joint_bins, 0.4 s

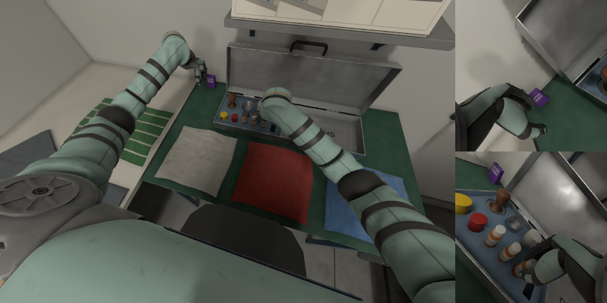R joints 57 13 -45 88 48 -107 91, 546 17 62, 0 0 -100, 100 5 0, 16, tips 13 25 105, 18 54 105, 3 54 105. L joints 53 44 -22 74 66 -83 44, 659 319 108, 0 0 -100, -100 0 0, 36, tips 13 -15 105, 18 -63 105, 3 -64 105. Torso joints 236. Base. Head 17 54. Camera 130 23 542, 44 17 -88, 29 -96 -4

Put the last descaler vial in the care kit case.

127 128 127 126 126 131 127 3 127 129 127 128 128 128 128 128 128 128 128 128 128 128 128 128 113 128 128 128 128 128 128 128 128 128 128 128 128 128 128 128
